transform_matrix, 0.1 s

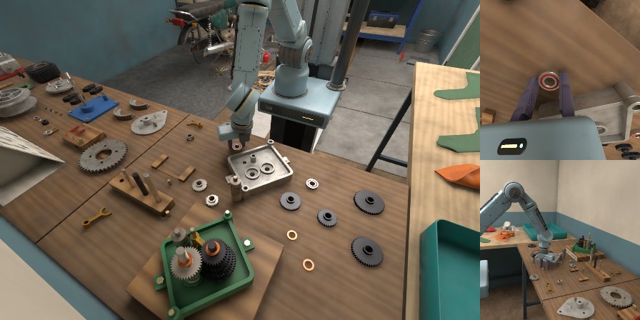R 506 -14 19, -13 -11 -99, -67 75 0, 33. Base. Camera 1006 273 538, -60 -35 -72, -48 88 -3
matrix: -0.735 -0.666 -0.126 0.506 -0.657 0.746 -0.112 -0.014 0.169 0.001 -0.986 0.019; gripper: 0.033
base: 0.000 0.000 0.000

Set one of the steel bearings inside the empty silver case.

matrix: -0.735 -0.666 -0.126 0.506 -0.656 0.746 -0.112 -0.013 0.169 0.001 -0.986 0.031; gripper: 0.000
